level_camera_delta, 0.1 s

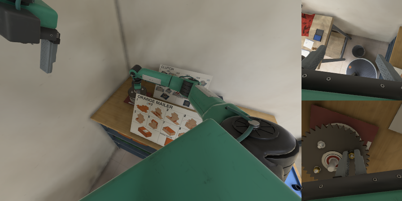R -99 600 607, 1 100 1, 9 0 -100, 12. L -248 96 152, -56 80 -21, 25 40 88, 110. Base. Head -30 49. Camera 714, 0 75 66, 100 0 0

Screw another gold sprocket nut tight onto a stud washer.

R499500499500499500510 L500500500 B500500500 E501500
